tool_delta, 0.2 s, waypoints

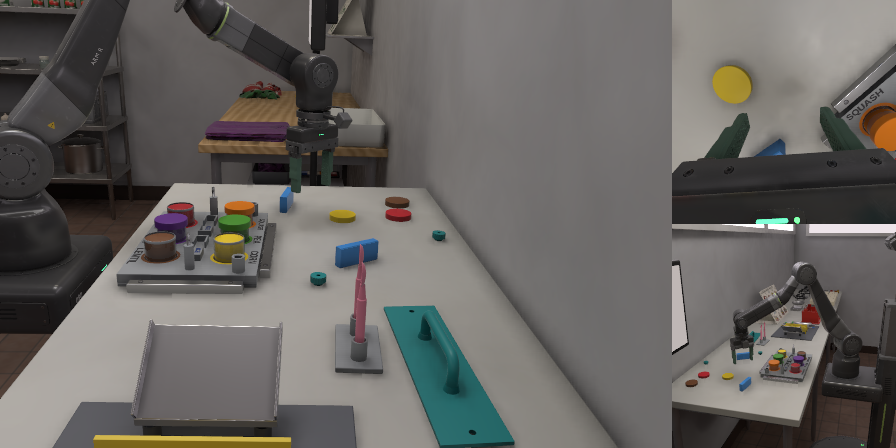R -40 316 1157, -1 100 -1, -65 -1 -76, 82. Base. Camera 1268, 1 33 94, 100 -4 0

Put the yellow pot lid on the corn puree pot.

R515456507501500500500
